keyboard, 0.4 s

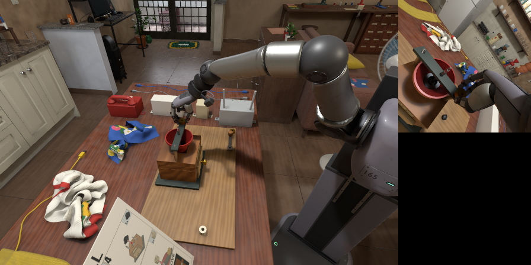R -64 443 587, 0 100 0, -100 0 7, 14, tips 11 26 104, 20 53 105, -1 52 104, -8 35 48. Base. Camera 1501, -1 65 76, 100 1 0

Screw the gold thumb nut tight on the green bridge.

> a1 e43 x13 thumb -3 -9 8 index 0 4 3 middle 0 4 2 ring -1 1 -1
